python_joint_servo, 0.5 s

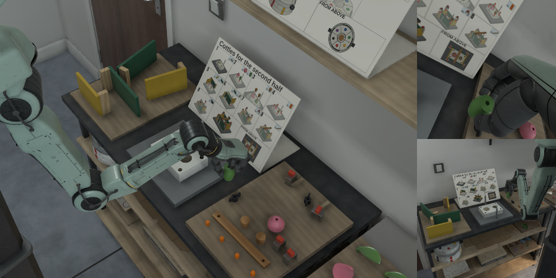R joints 33 9 112 7 -84 -10, 550 -257 128, 1 -1 -100, 93 -37 1, 32, tips 19 30 148, 31 82 150, 8 80 150, -13 52 68. Torso joints 764. Camera -315 -942 1434, 51 46 -73, 67 -75 0
arm.servo_j([0.583, 0.164, 1.948, 0.122, -1.468, -0.181])
arm.gripper.move(0.032)
arm.move_thumb(0.019, 0.030, 0.148)
arm.move_index(0.031, 0.082, 0.150)
arm.move_middle(0.008, 0.080, 0.150)
arm.move_ring(-0.013, 0.052, 0.068)
torso.move(0.764)

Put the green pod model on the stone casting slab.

arm.servo_j([0.369, 0.001, 2.149, 0.036, -1.512, -0.049])
arm.gripper.move(0.017)
arm.move_thumb(0.020, 0.039, 0.147)
arm.move_index(0.030, 0.077, 0.149)
arm.move_middle(0.008, 0.076, 0.148)
arm.move_ring(-0.013, 0.052, 0.067)
